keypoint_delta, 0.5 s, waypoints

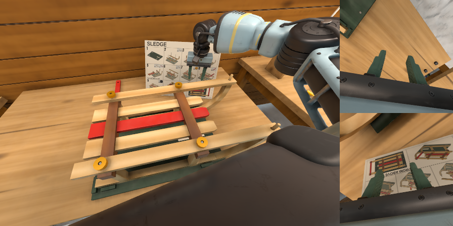R 139 364 528, 1 100 0, -98 1 17, 56. L -462 200 71, 0 100 0, -71 0 -71, 44. Base. Head -20 52. Camera 514, 0 79 62, 100 0 0

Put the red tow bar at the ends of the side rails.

R499500500501500500501500500 L499501500500500500500500500 B558584605
